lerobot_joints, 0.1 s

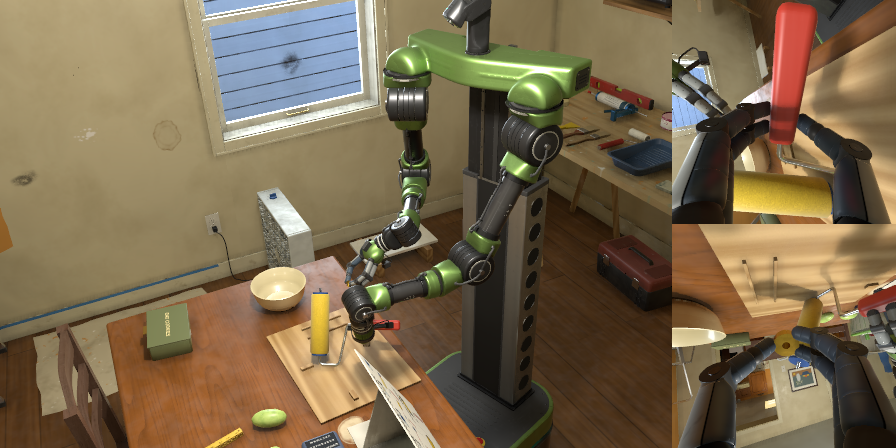R joints -37 -34 125 -59 -89 -21, 384 -200 915, 82 -4 -57, 13 99 12, 18, tips 0 -17 144, 12 17 146, -12 18 146. L joints -20 22 71 12 -101 -117, 465 -45 876, -61 -53 -58, 43 39 -81, 24, tips 0 20 144, 12 -20 146, -12 -21 146. Torso joints 673. Base. Camera 1495 1147 2166, -54 -67 -51, -75 66 -8
{"right_j1.pos": -37.5, "right_j2.pos": -34.3, "right_j3.pos": 125.1, "right_j4.pos": -59.0, "right_j5.pos": -88.6, "right_j6.pos": -20.8, "right_grip.pos": 14, "right_thumb_x.pos": 0.0, "right_thumb_y.pos": -17.4, "right_thumb_z.pos": 144.1, "right_index_x.pos": 11.5, "right_index_y.pos": 16.8, "right_index_z.pos": 145.6, "right_middle_x.pos": -11.5, "right_middle_y.pos": 18.0, "right_middle_z.pos": 145.9, "left_j1.pos": -19.5, "left_j2.pos": 22.1, "left_j3.pos": 71.2, "left_j4.pos": 12.4, "left_j5.pos": -100.7, "left_j6.pos": -117.5, "left_grip.pos": 19, "left_thumb_x.pos": 0.0, "left_thumb_y.pos": 20.3, "left_thumb_z.pos": 144.3, "left_index_x.pos": 11.5, "left_index_y.pos": -20.1, "left_index_z.pos": 145.8, "left_middle_x.pos": -11.5, "left_middle_y.pos": -20.6, "left_middle_z.pos": 146.0, "t1.pos": 673.3, "forward.pos": 0.0, "left.pos": 0.0, "turn_left.pos": 0.0}

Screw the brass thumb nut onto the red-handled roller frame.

{"right_j1.pos": -39.2, "right_j2.pos": -36.5, "right_j3.pos": 124.8, "right_j4.pos": -68.9, "right_j5.pos": -79.8, "right_j6.pos": -32.8, "right_grip.pos": 2, "right_thumb_x.pos": 0.0, "right_thumb_y.pos": -0.7, "right_thumb_z.pos": 137.5, "right_index_x.pos": 11.5, "right_index_y.pos": 1.6, "right_index_z.pos": 139.7, "right_middle_x.pos": -11.5, "right_middle_y.pos": 0.9, "right_middle_z.pos": 139.1, "left_j1.pos": -19.9, "left_j2.pos": 24.0, "left_j3.pos": 68.9, "left_j4.pos": 8.1, "left_j5.pos": -100.3, "left_j6.pos": -126.5, "left_grip.pos": 7, "left_thumb_x.pos": 0.0, "left_thumb_y.pos": -7.5, "left_thumb_z.pos": 131.3, "left_index_x.pos": 11.5, "left_index_y.pos": 4.2, "left_index_z.pos": 135.6, "left_middle_x.pos": -11.5, "left_middle_y.pos": 2.9, "left_middle_z.pos": 136.7, "t1.pos": 673.3, "forward.pos": -0.1, "left.pos": 0.1, "turn_left.pos": 0.0}
